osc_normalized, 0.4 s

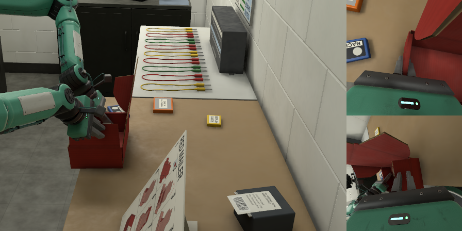R 581 -83 140, 43 56 -70, -2 -78 -63, 14. L 591 172 28, 59 -1 -81, -1 -100 0, 9. Base. Camera 735 -1268 773, 4 90 -44, 100 -3 4

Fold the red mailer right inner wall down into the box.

[0.047, 0.157, -0.163, -0.032, -0.058, -0.049, -0.31, -0.003, 0.000, 0.000, -0.001, -0.008, 0.000, 0.88, 0.000, 0.000, 0.000]
